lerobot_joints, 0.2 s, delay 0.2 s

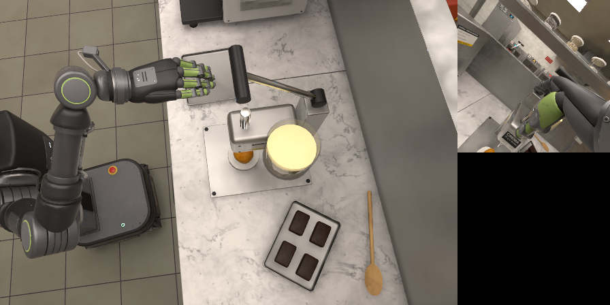R joints 134 36 92 80 73 77 -130, 573 -73 416, 49 2 -87, 87 -7 49, 83, tips 16 -2 113, 25 99 110, 6 102 114, -12 102 110, -29 97 91. Torso joints 680. Camera 580 -419 1012, 5 29 -96, 96 -28 -3
{"j1.pos": 134.4, "j2.pos": 35.5, "j3.pos": 91.5, "j4.pos": 80.4, "j5.pos": 73.1, "j6.pos": 77.2, "j7.pos": -129.5, "grip.pos": 100, "thumb_x.pos": 15.9, "thumb_y.pos": -2.3, "thumb_z.pos": 113.2, "index_x.pos": 25.2, "index_y.pos": 98.6, "index_z.pos": 110.2, "middle_x.pos": 6.5, "middle_y.pos": 101.8, "middle_z.pos": 114.4, "ring_x.pos": -11.5, "ring_y.pos": 102.1, "ring_z.pos": 109.8, "little_x.pos": -29.4, "little_y.pos": 97.2, "little_z.pos": 91.1, "t1.pos": 679.9}

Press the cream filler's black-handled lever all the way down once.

{"j1.pos": 133.9, "j2.pos": 36.4, "j3.pos": 91.6, "j4.pos": 81.9, "j5.pos": 72.5, "j6.pos": 77.2, "j7.pos": -128.7, "grip.pos": 100, "thumb_x.pos": 16.0, "thumb_y.pos": -2.2, "thumb_z.pos": 113.2, "index_x.pos": 25.3, "index_y.pos": 99.8, "index_z.pos": 109.7, "middle_x.pos": 6.4, "middle_y.pos": 102.0, "middle_z.pos": 114.4, "ring_x.pos": -11.5, "ring_y.pos": 102.3, "ring_z.pos": 110.3, "little_x.pos": -29.4, "little_y.pos": 97.4, "little_z.pos": 91.1, "t1.pos": 725.3}
